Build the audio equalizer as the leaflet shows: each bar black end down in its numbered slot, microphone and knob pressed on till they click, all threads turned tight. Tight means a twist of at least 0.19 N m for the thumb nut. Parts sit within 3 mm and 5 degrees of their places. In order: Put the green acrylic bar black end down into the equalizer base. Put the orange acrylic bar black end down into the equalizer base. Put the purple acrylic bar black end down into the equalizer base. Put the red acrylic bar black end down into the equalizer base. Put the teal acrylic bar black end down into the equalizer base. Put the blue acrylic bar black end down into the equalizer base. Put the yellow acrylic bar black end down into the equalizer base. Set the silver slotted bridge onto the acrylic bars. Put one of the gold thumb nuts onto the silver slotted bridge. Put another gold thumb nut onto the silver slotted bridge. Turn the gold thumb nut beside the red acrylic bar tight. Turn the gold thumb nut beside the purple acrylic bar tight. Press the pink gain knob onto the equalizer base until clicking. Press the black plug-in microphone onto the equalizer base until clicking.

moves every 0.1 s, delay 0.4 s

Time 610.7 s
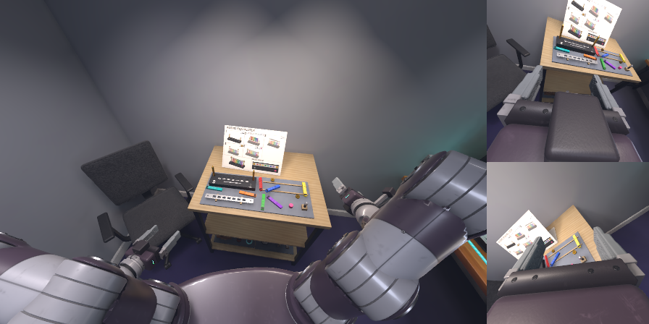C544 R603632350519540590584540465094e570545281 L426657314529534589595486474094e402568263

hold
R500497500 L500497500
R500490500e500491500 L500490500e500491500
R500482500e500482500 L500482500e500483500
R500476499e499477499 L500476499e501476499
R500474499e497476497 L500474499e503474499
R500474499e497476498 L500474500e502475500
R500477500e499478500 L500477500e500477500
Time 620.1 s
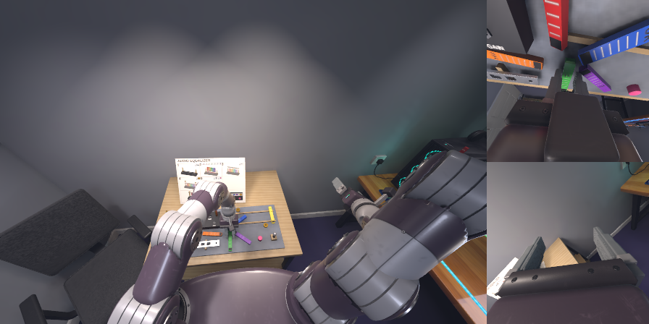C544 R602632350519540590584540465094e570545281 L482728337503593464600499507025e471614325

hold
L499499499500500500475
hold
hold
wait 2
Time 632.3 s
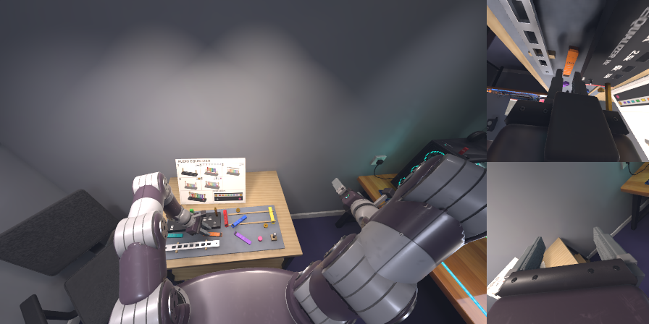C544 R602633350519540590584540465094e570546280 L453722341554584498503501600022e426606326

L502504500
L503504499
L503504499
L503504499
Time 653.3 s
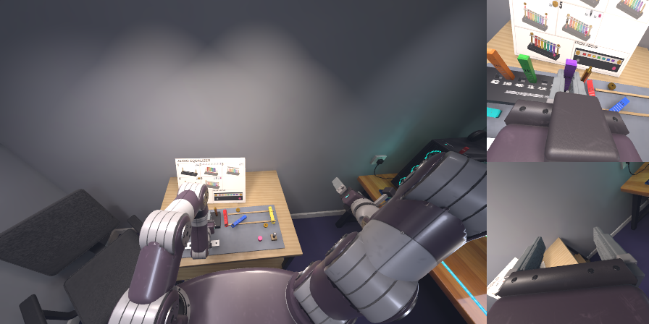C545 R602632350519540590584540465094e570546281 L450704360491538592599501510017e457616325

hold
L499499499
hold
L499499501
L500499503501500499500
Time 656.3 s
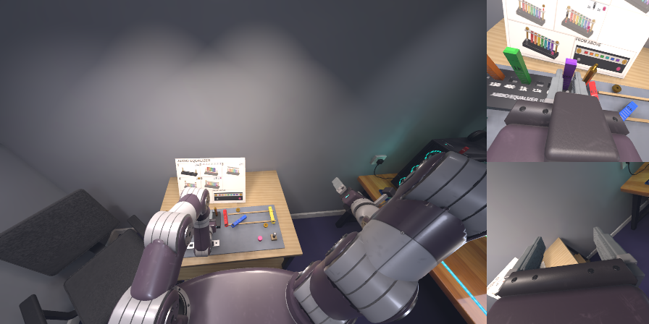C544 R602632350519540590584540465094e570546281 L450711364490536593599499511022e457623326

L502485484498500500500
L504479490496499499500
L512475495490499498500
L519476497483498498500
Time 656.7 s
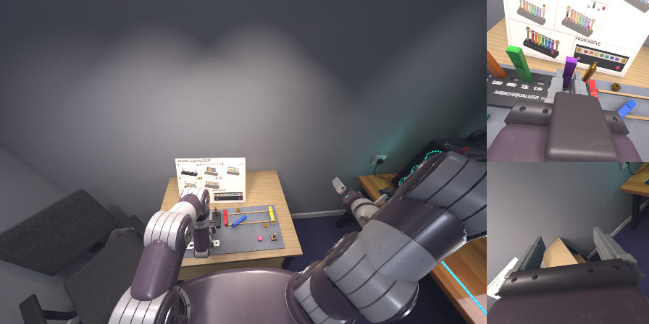C545 R602632350519540590584540465094e570546280 L451710361491536593599499510022e458623325

L524485497477497498500
L526497496475496497500
L527509495474496497500
L528519495473497496500
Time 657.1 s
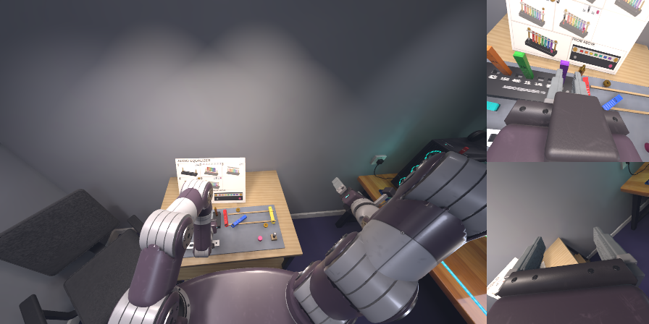C544 R602632350519540590584540465094e570546281 L454701358490547588599499511022e462611325

L526530495475497496500
L523538496479498497500
L516535498485499498500
L509526500491499498500
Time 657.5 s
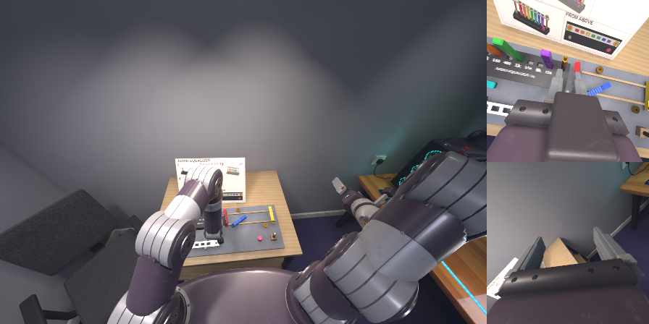C544 R602632350519540590584540465094e569546281 L467703357489578562598500518022e473589321

L503515501
L499506500499500499500
L499501500
L499501500
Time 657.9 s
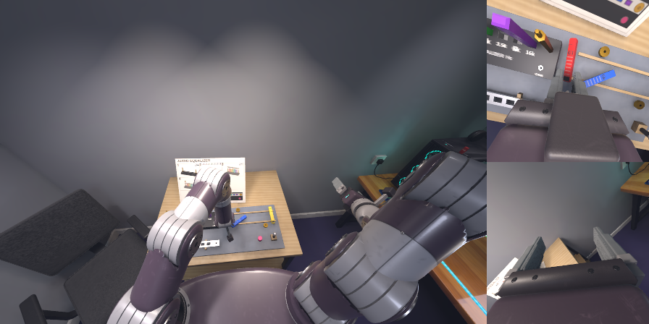C545 R602632350519540590584540464094e569546280 L474717356490590543598501520022e477595322

hold
hold
hold
hold
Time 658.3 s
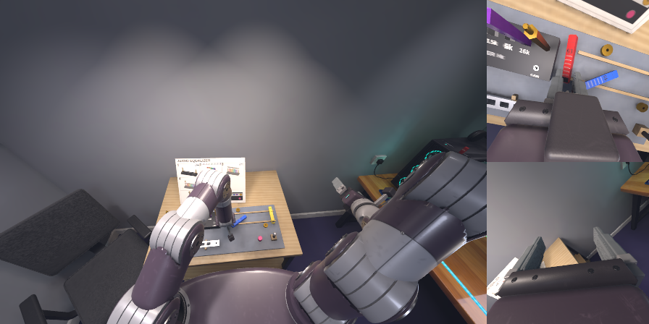C544 R602632350519540590584540465094e570546281 L475720357491591541598501520022e477598324

L499506502500501500507
L499513506
L498516508
L498516508500500499500
L498512506
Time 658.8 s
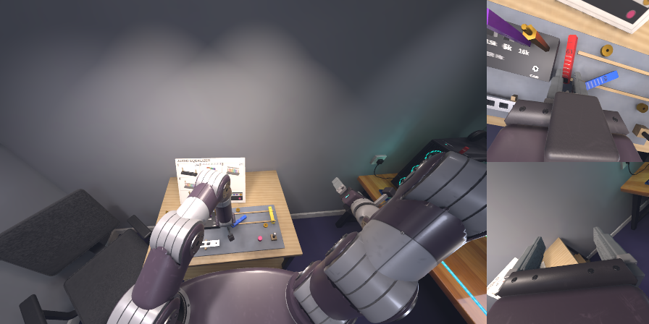C545 R602632350519540590584540465094e569546280 L475720357491591541598500520022e476599324

L498507502
L499502500
hold
hold
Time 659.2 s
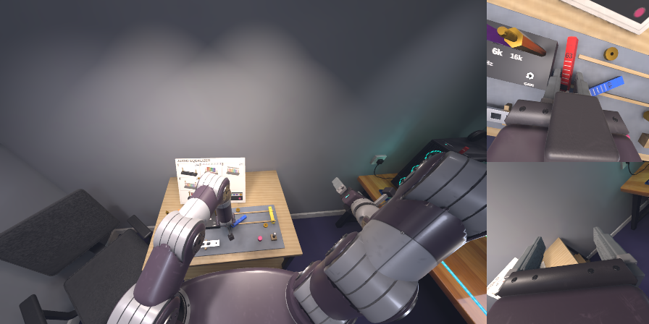C545 R602632350519540590584540465094e569546280 L474727360492591541598500520029e475607326

hold
L499499499500500500471
hold
hold
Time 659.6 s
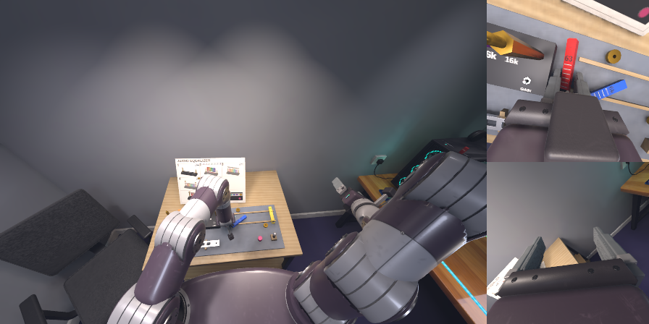C544 R602632350519540590584540465094e570545281 L474729361492591541598500519029e475607326

hold
L500493498501499500500
L500483496501498500500
L501473490500492500500
L504467482500484500500
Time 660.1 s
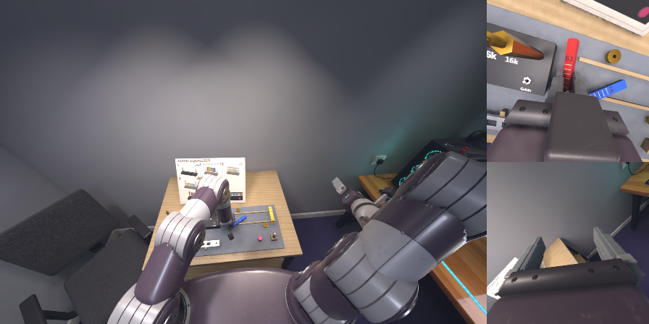C544 R602632350519540590584540465094e570546280 L474729361492591541598500519020e475607326

L507470474500478500500
L508479470500475501500
L508489468499474501500
L508495469500474501500
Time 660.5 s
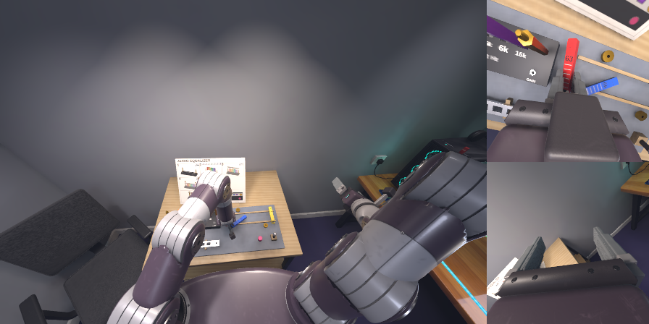C545 R602632350519540590584540465094e570546280 L475721358489591541596500527020e477601324

L508502468500473500500
L508509467500473500500
L509517468500475500500
L509526471500477500500
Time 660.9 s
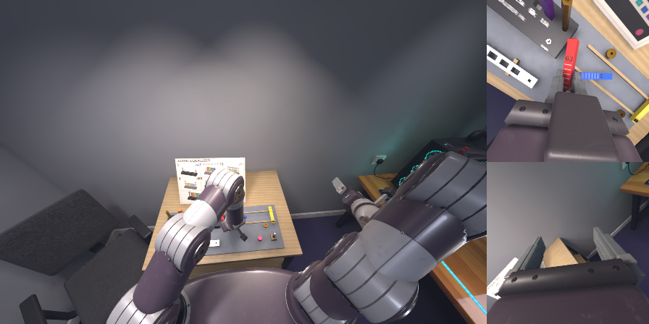C544 R602632350519540590584540465094e569546281 L479713345473590533577500563020e489592316

L506529478500483500500
L503525487500491499500
L501515495500496499500
L500506498
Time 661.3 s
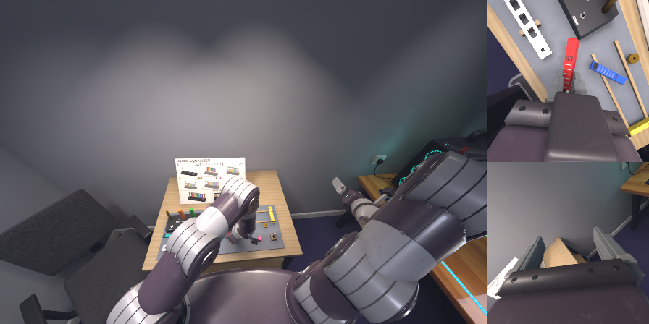C544 R602632350519540590584540464094e569545281 L483720332463590521549500587020e499599312

hold
L499499499
hold
L499500499
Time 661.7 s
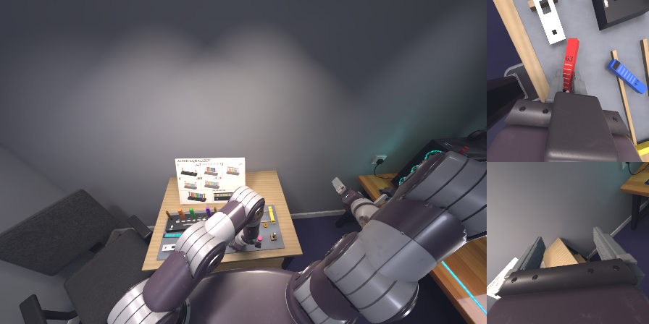C544 R602632350519540590584540465094e569545281 L484728329461591517540500591020e501606312

L499502499
L499503500
L499502500
L500502499
L500503499
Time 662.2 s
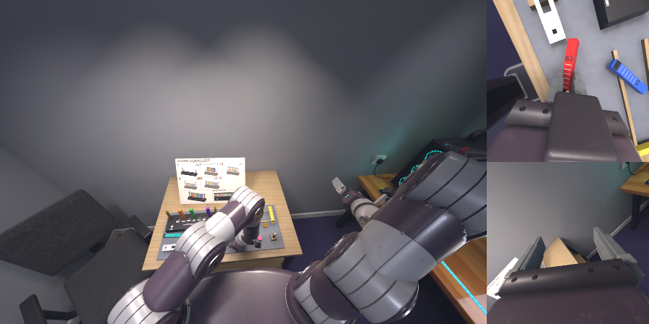C544 R602632350519540590584540465094e569545281 L484728329461591517541500591020e501606312

L499499499
hold
hold
hold
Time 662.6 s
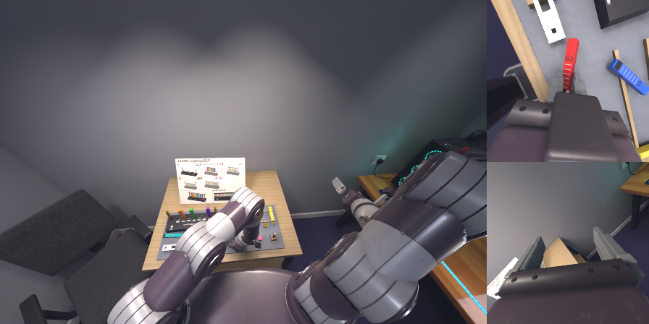C544 R602632350519540590584540465094e569546281 L485729329461591517541500591020e502607312

hold
hold
L500499499500500500513
hold
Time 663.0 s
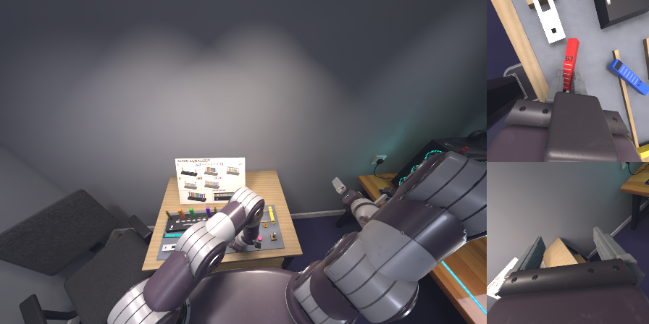C544 R602632350519540590584540465094e569545281 L484729329461591517541500591020e501607312

hold
hold
L498500499499500498500
L497500500497500494500
L496500501495500489500
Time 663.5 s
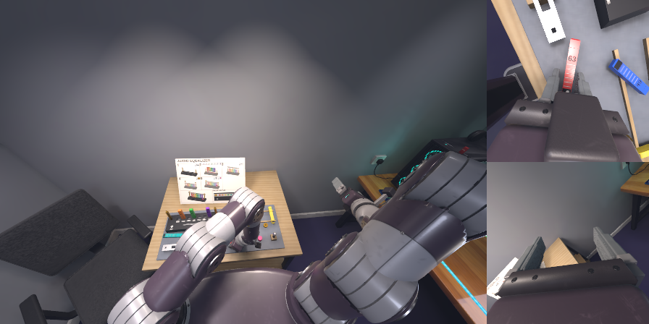C544 R602632350519540590584540465094e569545281 L485729329461591517541500591033e501607312

L494500502493500483500
L494499502491500479500
L493499502490500477500
L493499502489499477500
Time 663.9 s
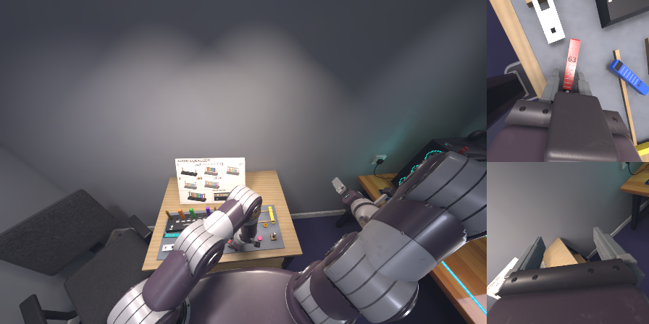C544 R602632350519540590584540465094e569545281 L484729329467593515541500591033e499606314

L493498501489499477500
L494498502490500477500
L494498503490500477500
L494497503490500479500
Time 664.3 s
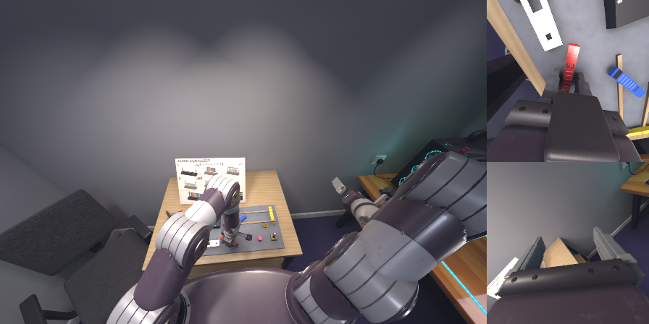C544 R602632350519540590584540465094e569546281 L482729331500600500541500591033e478602322

L494497502492500483500
L495499502495500488500
L498501500498500494500
L500502499
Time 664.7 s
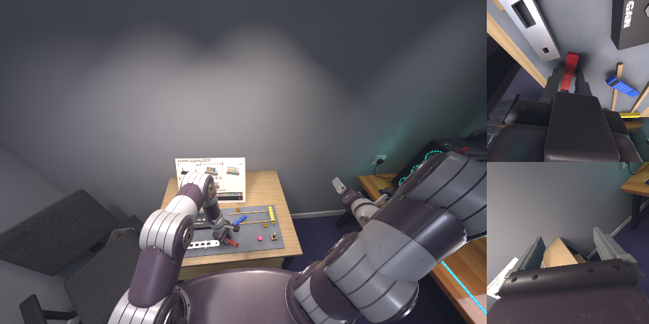C544 R602632350519540590584540465094e570546281 L479728332528595488541500591033e463604326

L500502499
hold
hold
L499500500500500500467
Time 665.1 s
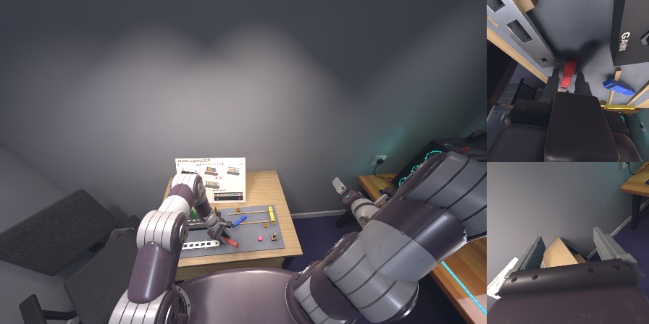C545 R602632350519540590584540465094e570546280 L478728333541589482541500591033e454609329

hold
hold
hold
hold
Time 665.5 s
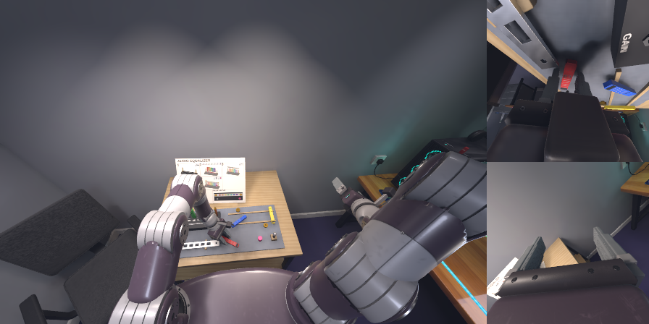C544 R602632350519540590584540465094e570546280 L478729333541589482541500591033e453609329

L498492498500501501500
L496483496499502502500
L490479493499507506500
L483480489498513512500
L476482488500517516500
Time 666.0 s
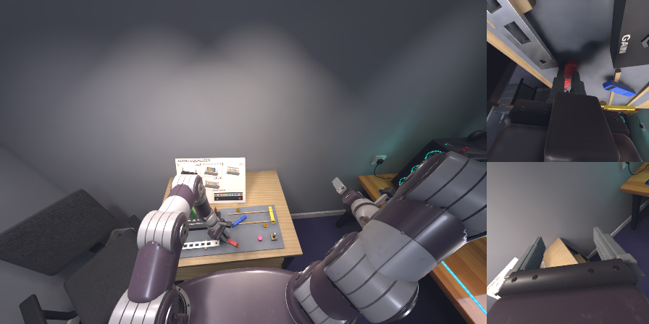C545 R602632350519540590584540465094e570546280 L478728333540590482541500591017e453608329

L471483491504519518500
L466484494509519516500
L461483496514520512500
L458483499518518507500
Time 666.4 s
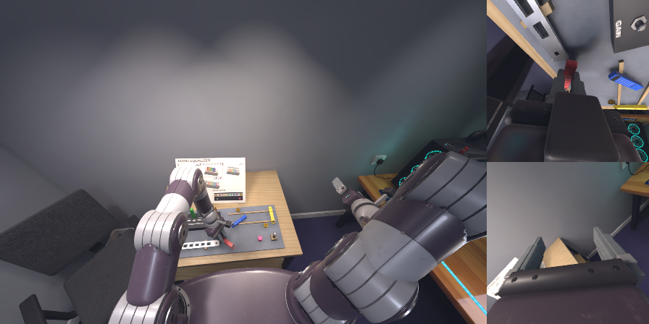C544 R602632350519540590584540465094e570546281 L471720329523594476555508583017e456597328

L457483502521517504500
L457484504522516503500
L459486504523515503500
Re499500500 L459486509523514505500e460496493
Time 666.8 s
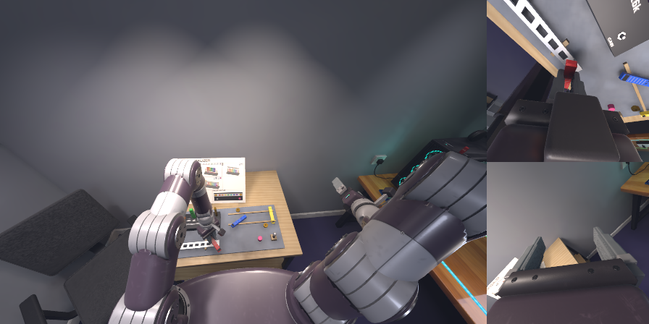C545 R602632350519540590584540465094e569546280 L458714328502599488572507569017e456589325

L461486511523513506500
L462486513524512507500
L464487514525512508500
L466487516525511509500
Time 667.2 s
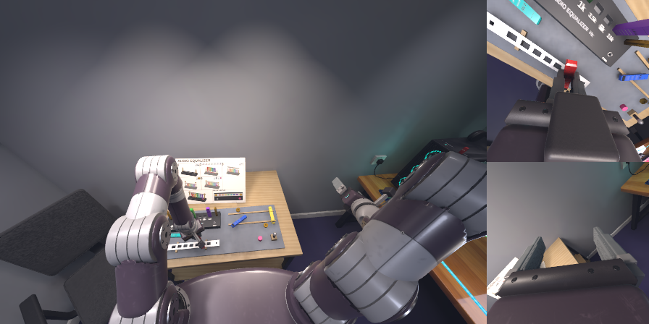C544 R602632350519540590584540465094e570546281 L440707331499598520586491551017e443581321

L468488517526510509500
L471491518525509510500
L472493519526507511500
L474500522524506510500
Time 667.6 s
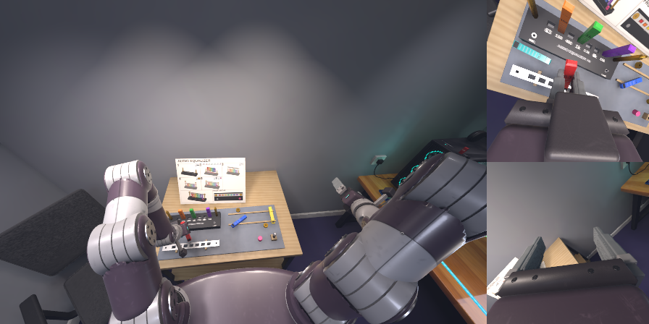C544 R602632350519540590584540465094e570546281 L423701338495583556595487527017e420585315

L478508524521505509500
L485512522514503507500
L492512518507501503500
L497509512
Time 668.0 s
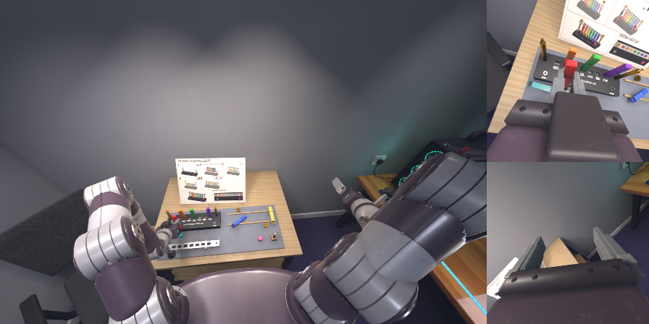C544 R602632350519540590584540465094e570546281 L412699345492561579599494514017e409594310

L499505506
L500501502
L500500500
hold
